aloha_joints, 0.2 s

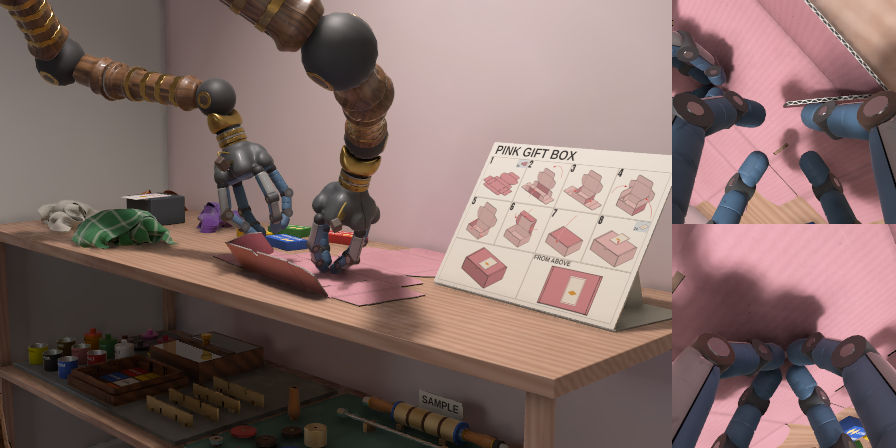R joints 35 57 -104 80 75 -55 -44, 664 -13 22, 0 40 -91, -1 91 40, 10, tips 0 -13 176, 17 1 179, 0 17 179, -17 1 179. L joints 59 59 -115 113 46 -61 64, 580 102 87, 24 -30 -92, -97 -1 -25, 48, tips 0 34 178, 35 0 179, 0 -34 179, -34 0 179. Torso joints 495. Base. Camera -323 -1514 373, 55 82 -15, 83 -55 0
[1.026, 1.024, -2.006, 1.979, 0.796, -1.058, 1.119, 0.25, 0.000, 0.034, 0.178, 0.035, 0.000, 0.179, 0.000, -0.034, 0.179, -0.034, 0.000, 0.179, 0.612, 0.996, -1.811, 1.399, 1.315, -0.955, -0.774, 0.05, 0.000, -0.013, 0.176, 0.017, 0.001, 0.179, 0.000, 0.017, 0.179, -0.017, 0.001, 0.179, 0.495, 0.000, 0.000, 0.000]

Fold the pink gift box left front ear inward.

[1.057, 1.056, -2.004, 1.970, 0.848, -1.032, 1.071, 0.25, 0.000, 0.035, 0.179, 0.035, 0.000, 0.179, 0.000, -0.035, 0.179, -0.035, 0.000, 0.179, 0.601, 0.976, -1.816, 1.366, 1.316, -0.937, -0.796, 0.24, 0.000, -0.049, 0.189, 0.020, -0.001, 0.180, 0.000, 0.017, 0.179, -0.017, 0.000, 0.179, 0.494, 0.000, 0.000, 0.000]
